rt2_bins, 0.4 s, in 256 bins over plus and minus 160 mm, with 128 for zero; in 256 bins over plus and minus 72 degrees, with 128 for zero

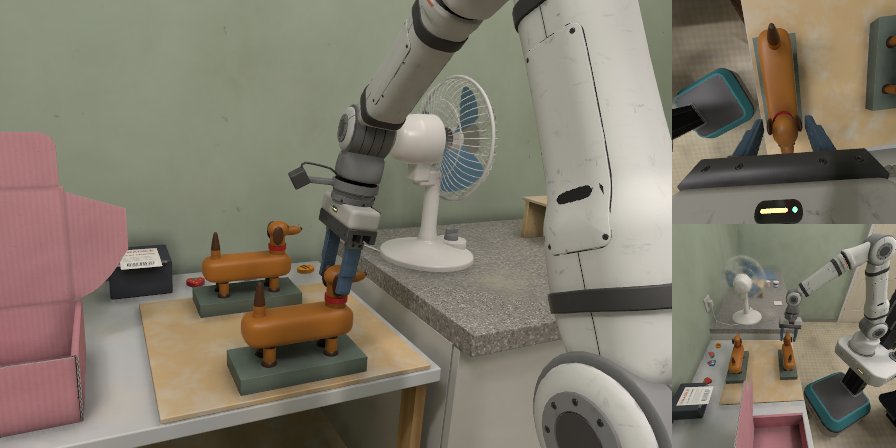R 515 -149 155, 10 12 -99, 92 -39 4, 59. Camera -6 389 445, 67 -69 -26, -70 -71 5

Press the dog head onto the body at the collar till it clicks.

0 94 139 178 128 128 128 26
